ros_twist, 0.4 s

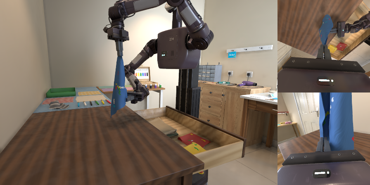R 516 61 261, 87 50 -2, 50 -87 2, 2. L 551 56 511, -2 11 -99, -97 -25 -1, 2. Base. Camera 954 801 451, -57 -81 -17, -82 58 0

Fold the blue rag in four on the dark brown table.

right_twist: {linear: {x: -0.047, y: -0.045, z: 0.028}, angular: {x: -0.26, y: 0.08, z: 0.16}}
right_gripper: {position: 0.000}
left_twist: {linear: {x: -0.020, y: 0.034, z: -0.003}, angular: {x: -0.35, y: -0.17, z: 0.39}}
left_gripper: {position: 0.000}
cmd_vel: {linear: {x: 0.000, y: 0.000}, angular: {z: 0.000}}
